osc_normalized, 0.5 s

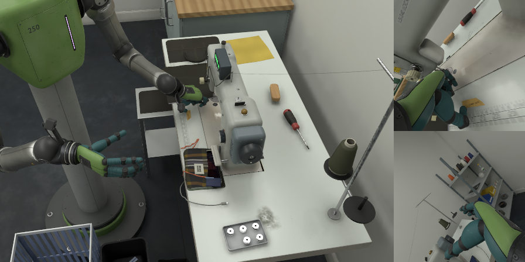R 558 -114 342, 39 92 -4, 92 -39 3, 96, tips 15 -12 123, 21 106 124, 4 106 125, -13 107 122, -28 104 102. L 382 371 8, -12 13 -98, -49 -87 -5, 35, tips 16 -11 108, 16 -79 109, 6 -43 74, -10 -40 66, -21 -39 60. Camera 1101 -517 1127, -42 53 -74, 78 63 1

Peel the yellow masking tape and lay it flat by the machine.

[0.000, 0.000, 0.000, 0.000, 0.000, 0.000, -1.00, 0.000, 0.000, 0.000, 0.000, 0.000, 0.000, 0.000, 0.000, 0.000, 0.000, 0.000, 0.000, 0.000, 0.000, 0.000, 0.001, 0.004, -0.037, 0.000, 0.000, 0.000, 0.25, 0.001, 0.005, 0.006, 0.000, 0.000, 0.000, 0.000, 0.000, 0.000, 0.000, 0.000, 0.000, 0.000, 0.000, 0.000]
